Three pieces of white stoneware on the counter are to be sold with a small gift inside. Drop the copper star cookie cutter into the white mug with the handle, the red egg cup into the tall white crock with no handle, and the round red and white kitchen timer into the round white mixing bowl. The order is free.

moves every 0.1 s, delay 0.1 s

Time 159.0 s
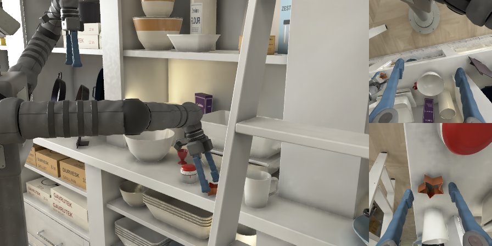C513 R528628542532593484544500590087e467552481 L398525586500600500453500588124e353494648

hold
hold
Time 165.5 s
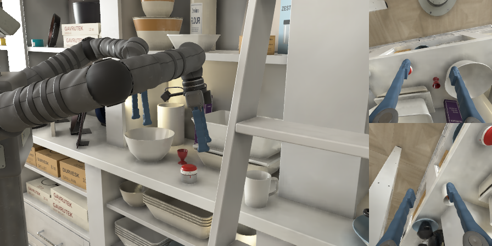C513 R518579506519598497513500599078e463523437 L466579575506600504450499587097e406514632

L557545491501500497500
L557545491501500497500
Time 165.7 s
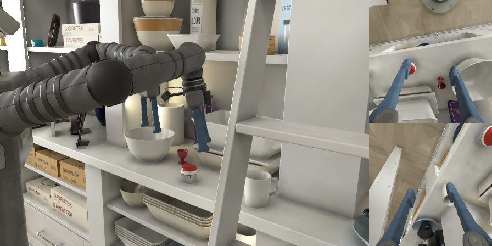C513 R518579506519598497513501599078e463523437 L475587573506600505450499586094e412518628

L556545491501500497500
L556544492501499497500
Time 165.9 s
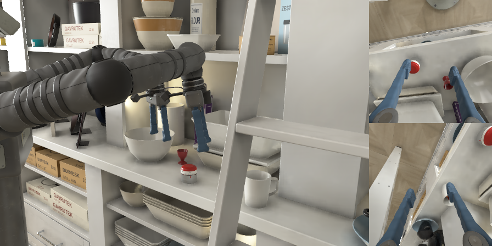C513 R518579506519598497513501599078e463523437 L484594572507600505450499586094e418523622

L553541492501499497500
L548538493
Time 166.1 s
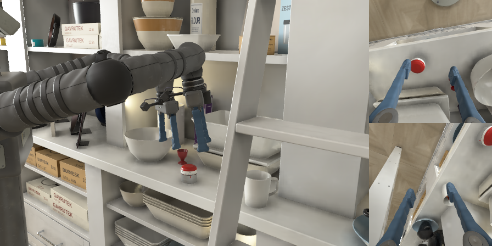C513 R518579506519598497513501599078e463523437 L490599571508600505449499586094e420525620

L537530494501500497500
L527521496
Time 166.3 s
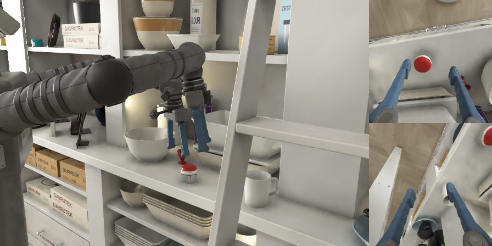C513 R518579506519598497513501599078e463523437 L500607569508599506449499586094e426532611

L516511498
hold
